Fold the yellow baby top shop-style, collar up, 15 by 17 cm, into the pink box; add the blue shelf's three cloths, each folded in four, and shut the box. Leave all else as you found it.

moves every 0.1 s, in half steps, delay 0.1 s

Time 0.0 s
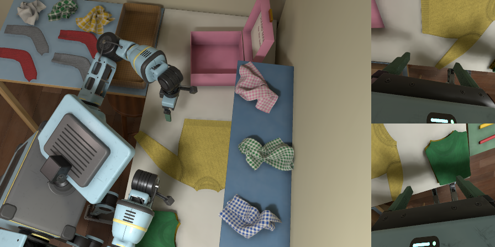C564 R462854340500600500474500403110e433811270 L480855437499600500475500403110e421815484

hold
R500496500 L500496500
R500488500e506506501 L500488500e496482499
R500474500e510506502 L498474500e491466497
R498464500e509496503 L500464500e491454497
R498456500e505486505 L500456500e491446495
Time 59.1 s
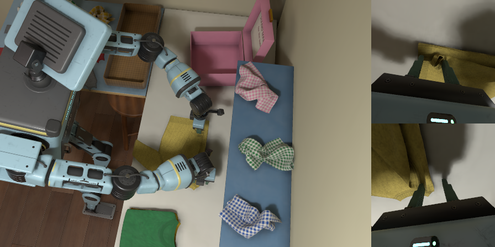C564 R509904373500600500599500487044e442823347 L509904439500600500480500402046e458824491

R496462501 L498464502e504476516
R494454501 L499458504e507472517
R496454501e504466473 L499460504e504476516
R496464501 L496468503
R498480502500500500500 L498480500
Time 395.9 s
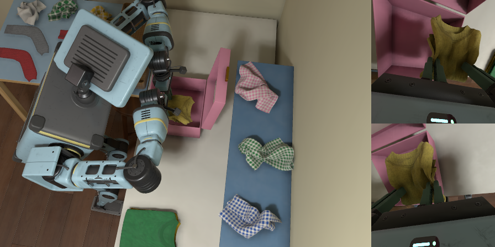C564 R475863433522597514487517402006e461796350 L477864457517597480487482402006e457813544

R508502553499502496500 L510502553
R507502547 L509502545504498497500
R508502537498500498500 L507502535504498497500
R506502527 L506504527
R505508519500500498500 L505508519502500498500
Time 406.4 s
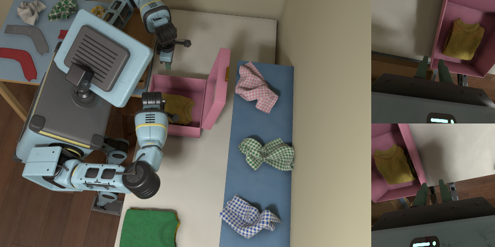C564 R464862418500600501486501401029e459797341 L475862494500600499486499401026e435819559

hold
R499494482497490496500 L500502484
R500488464495480495500 L501504465e530482481
R501482451495476493500 L500504449
R500480445497478492500 L501502443
R498478438497478492500e471484444 L501504439
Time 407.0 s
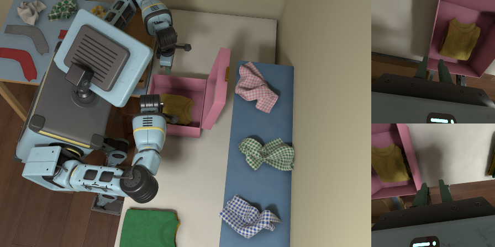C564 R464859410505600498500498400029e456795333 L475862486500600500486500401026e444816555

R498476434495476495500e468488438 L502504433
R495474430495476495500e466494436 L501506427
R497472426495478493500 L501506425500500500503
R498472423495478493500 L503506425
R496472424495478493500 L502506423
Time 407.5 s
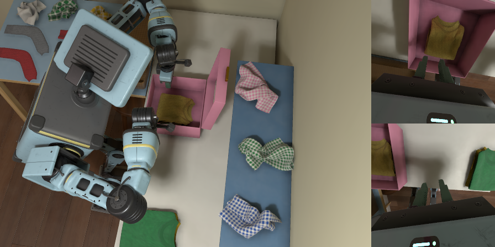C564 R464852391512599496521494403029e446793315 L475864468500600500486500401029e460811541

R496472424495478493500 L502506423e552482429
R499470425495476495500 L501506425e546484430
R499470427495476495500 L501506429e540488433
R500470431495478493500 L502508435e535492436
R502470437495478493500 L501510441
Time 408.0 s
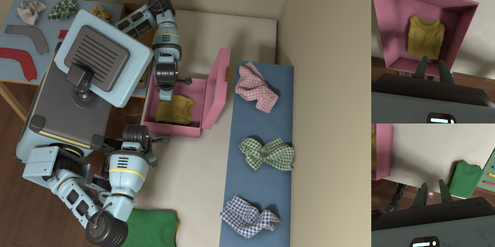C564 R463844371519598496542488410029e432797298 L476866447500600500486500401029e472807522

R503472443495478493500 L502510447
R503474451495478495500 L501508455
R505474455495478493500 L502508463
R510474460493480491500e462502477 L501512469
R513474464488484488500e472498486 L500514476
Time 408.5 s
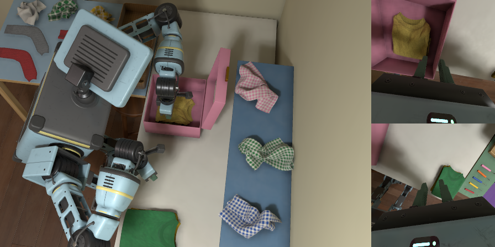C564 R464837357526596496558481421029e420800289 L476868435500600500486500401029e477808511

R517472467488486488500e480500491 L501516480
R523472466488486488500 L501518482
R529470465488486486500 L502518486
R531470465488486486500 L500520490
R533470467488486486500 L501524496
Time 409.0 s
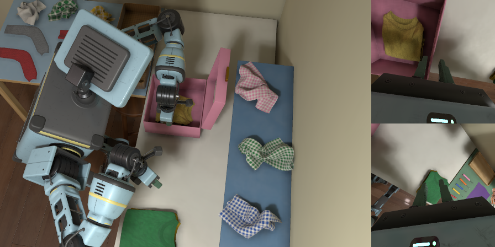C564 R470829347539592490565466433029e415801287 L477873430500600500486500401029e479810506

R538470468488486488500 L500530500
R542470467488486488500 L500534502e502508498
R542472469488486486500e491502495 L500536500e504510497
R542470469488486486500e491498495 L500534500
R544468471488486486500e495500497 L500530500
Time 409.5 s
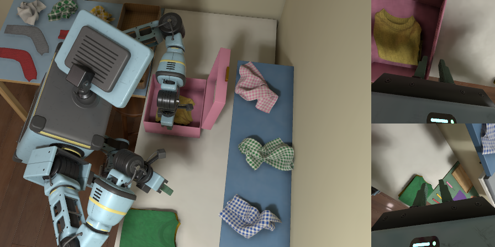C564 R480821339551585487568450446029e413801286 L477881430500600500486500401029e480814505

R546474471488486488500e498504498 L500528500
R544472473488486486500 L500518500500500500495
R543472475488486486500 L500508500
R543474477488486486500 L500502500500500500494
R543476477488484486500
